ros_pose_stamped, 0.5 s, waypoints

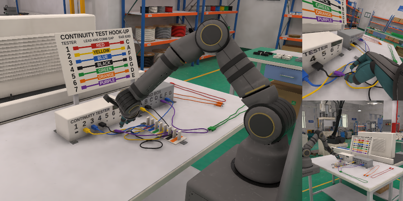R 553 67 62, 50 6 -87, 16 -99 3, 11, tips 13 23 104, 12 56 105, 5 36 62. Base. Camera -138 669 525, 63 -68 -37, -72 -69 3
pose: {position: {x: 0.5526, y: 0.0668, z: 0.0624}, orientation: {x: -0.962, y: -0.082, z: -0.259, w: 0.009}}
gripper: {position: 0.0110}
thumb: {thumb_x: 0.0127, thumb_y: 0.0229, thumb_z: 0.1044}
index: {index_x: 0.0124, index_y: 0.0564, index_z: 0.1052}
middle: {middle_x: 0.0054, middle_y: 0.0365, middle_z: 0.0623}
base: {forward: 0.0000, left: 0.0000, turn_left: 0.000}

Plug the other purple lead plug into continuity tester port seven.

pose: {position: {x: 0.5643, y: 0.0541, z: 0.0632}, orientation: {x: -0.960, y: -0.168, z: -0.221, w: 0.039}}
gripper: {position: 0.0112}
index: {index_x: 0.0123, index_y: 0.0562, index_z: 0.1052}
middle: {middle_x: 0.0053, middle_y: 0.0364, middle_z: 0.0629}
base: {forward: 0.0000, left: 0.0002, turn_left: 0.000}
